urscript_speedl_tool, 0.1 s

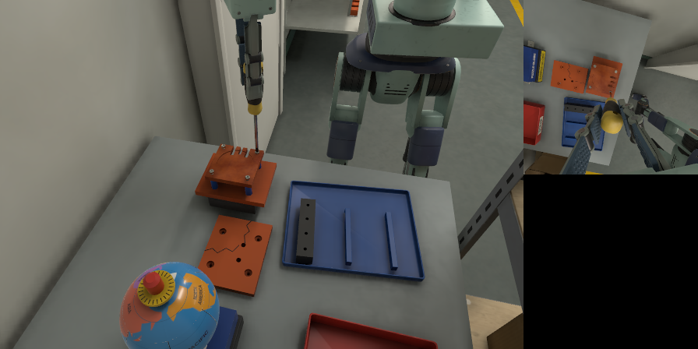R -28 322 497, -1 100 0, -26 0 96, 32. Base. Camera 589, -2 75 66, 100 3 0

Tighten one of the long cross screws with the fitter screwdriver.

speedl(in_tool([-0.004, 0.006, 0.000, 0.02, -0.01, 2.02]), a=5)
rq_move(212)
set_base([0.000, 0.000, 0.00])
